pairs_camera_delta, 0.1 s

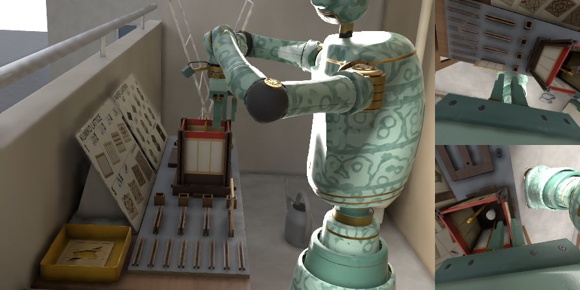R 35 -87 1639, -4 96 29, 100 4 2, 16. L -2 -63 1401, -6 95 31, 0 -31 95, 16. Base. Camera 1415, 4 -95 -31

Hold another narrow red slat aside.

R: position x=-2 y=-33 z=-8 rotation rx=+0.6 ry=-4.8 rz=-1.3 | L: position x=+0 y=+0 z=+0
